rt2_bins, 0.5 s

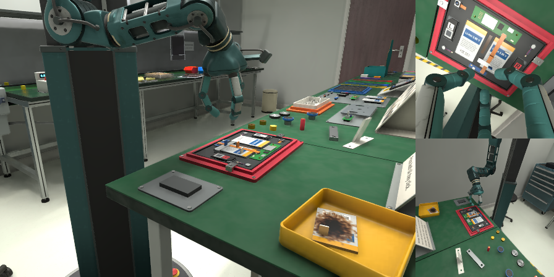R 138 308 909, -10 14 -98, 56 -81 -18, 40, tips 0 -29 152, 24 14 152, -24 14 153. Base. Camera 753 66 1054, -91 28 -31, 30 95 0

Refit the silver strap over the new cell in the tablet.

1 128 128 128 128 128 128 186 128 128 128 128 128 128 128 128 128 128 128 128
